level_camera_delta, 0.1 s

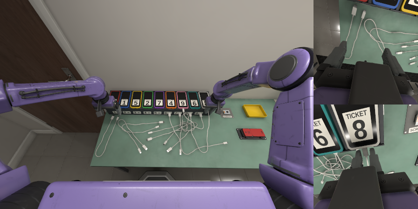R 336 651 403, 0 100 0, 100 0 -2, 21. L -256 565 338, 0 100 0, 100 0 -1, 91. Base. Head 0 55. Camera 1542, 0 82 57, 100 0 0

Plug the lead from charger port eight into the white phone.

R500492499499500500505 L534511502500520500495 B500500500
